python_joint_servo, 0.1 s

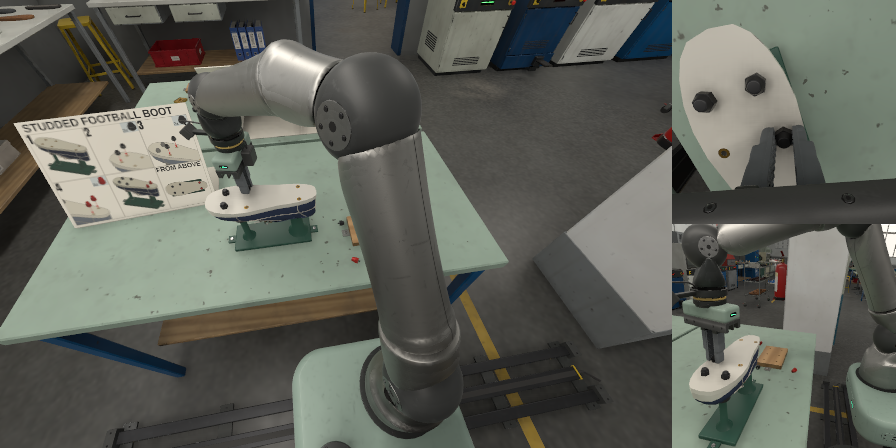R joints -17 27 21 86 -10 69 -37, 505 287 179, 0 0 -100, 97 -24 0, 15. Torso joints 447. Camera 6 138 631, 60 -10 -79, -16 -99 0
arm.servo_j([-0.293, 0.470, 0.361, 1.509, -0.168, 1.196, -0.649])
arm.gripper.move(0.015)
torso.move(0.447)

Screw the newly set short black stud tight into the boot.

arm.servo_j([-0.359, 0.459, 0.267, 1.511, -0.122, 1.188, -0.221])
arm.gripper.move(0.000)
